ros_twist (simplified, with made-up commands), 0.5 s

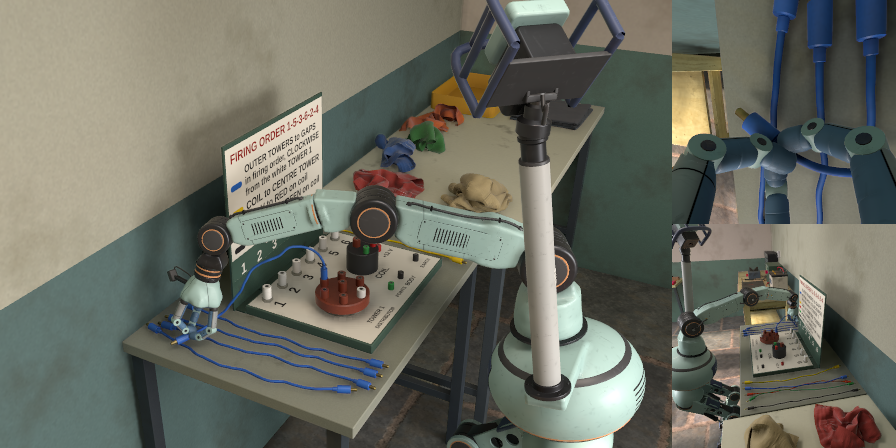R 653 351 24, 16 28 -95, -50 -80 -33, 0, tips 0 1 125, 10 -2 134, -9 -2 134. Base. Camera -289 1432 1048, 41 -78 -47, -88 -47 0

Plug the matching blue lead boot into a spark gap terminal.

twist: {linear: {x: 0.000, y: 0.000, z: 0.000}, angular: {x: 0.00, y: 0.00, z: 0.00}}
gripper: {position: 0.025}
thumb: {thumb_x: 0.000, thumb_y: -0.019, thumb_z: 0.003}
index: {index_x: 0.020, index_y: 0.015, index_z: 0.006}
middle: {middle_x: -0.020, middle_y: 0.016, middle_z: 0.008}
cmd_vel: {linear: {x: 0.000, y: 0.000}, angular: {z: 0.000}}
